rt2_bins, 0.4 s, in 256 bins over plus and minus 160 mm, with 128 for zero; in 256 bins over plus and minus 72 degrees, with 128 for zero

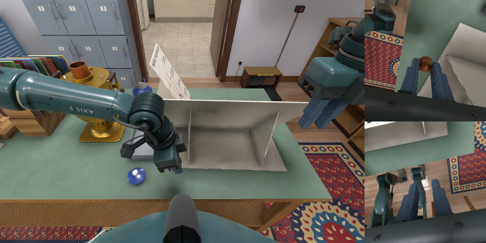R 343 -259 291, 0 0 -100, 1 -100 0, 22. L 355 13 108, 2 -26 -97, 100 7 1, 19. Base. Head 0 45. Camera 111 0 520, 71 0 -70, 0 -100 0

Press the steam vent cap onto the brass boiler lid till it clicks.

0 128 128 128 128 128 128 204 124 168 186 128 128 148 254 128 128 128 128 128
